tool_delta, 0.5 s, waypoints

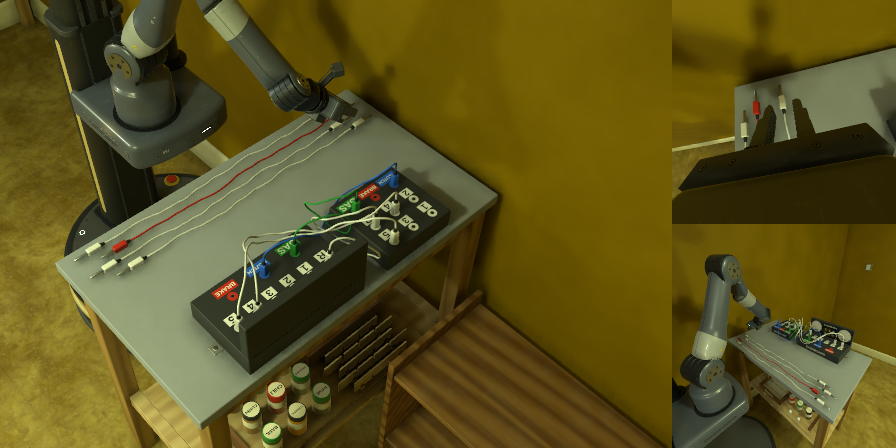R 51 1250 1441, 55 66 52, 71 -4 -70, 27. Base. Camera 2144, 2 75 66, 100 -2 0

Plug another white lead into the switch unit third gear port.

R482495533499507507500 B500500500
